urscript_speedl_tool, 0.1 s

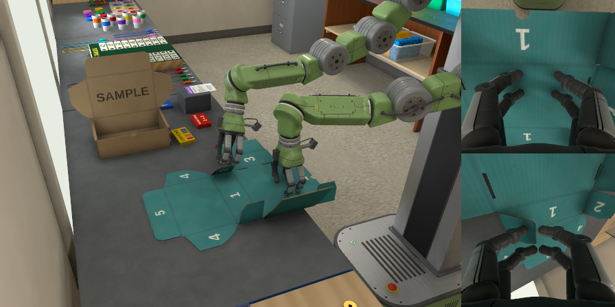R -11 704 1028, -15 86 -49, 31 -43 -85, 15, tips 18 -23 143, 18 8 138, -18 8 138, -18 -9 139. L 172 756 993, 4 100 2, 36 1 -93, 49, tips 19 32 146, 18 -33 147, -18 -32 146, -18 32 146. Base. Camera 1534, 0 55 84, 100 0 0

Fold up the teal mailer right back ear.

speedl(in_tool([0.042, 0.042, 0.113, 0.00, 0.00, 0.00]), a=5) # right
rq_move(145) # right
set_thumb([0.000, 0.117, 0.001]) # right
set_index([0.000, -0.056, -0.006]) # right
set_middle([0.000, -0.056, -0.006]) # right
set_ring([0.000, 0.061, 0.001]) # right
speedl(in_tool([-0.003, -0.005, -0.005, -0.01, 0.16, 0.00]), a=5) # left
rq_move(151) # left
set_thumb([0.001, -0.001, 0.011]) # left
set_index([0.000, 0.004, -0.010]) # left
set_middle([0.000, 0.000, 0.000]) # left
set_ring([0.000, 0.009, 0.003]) # left
set_base([0.000, 0.000, 0.00])
